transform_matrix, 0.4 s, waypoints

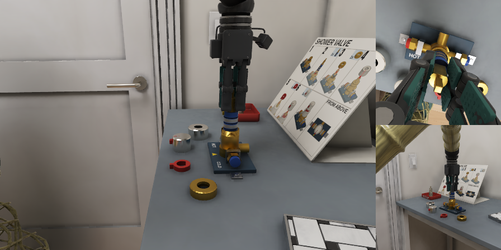R 743 -414 139, 0 0 -100, -38 -92 0, 20. Base. Camera 428 -877 278, 39 86 -33, 91 -41 -1
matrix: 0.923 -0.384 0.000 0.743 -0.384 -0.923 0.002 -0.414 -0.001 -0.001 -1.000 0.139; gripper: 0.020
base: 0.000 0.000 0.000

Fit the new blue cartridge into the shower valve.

matrix: 0.924 -0.384 0.001 0.742 -0.384 -0.924 0.002 -0.413 0.000 -0.002 -1.000 0.129; gripper: 0.010
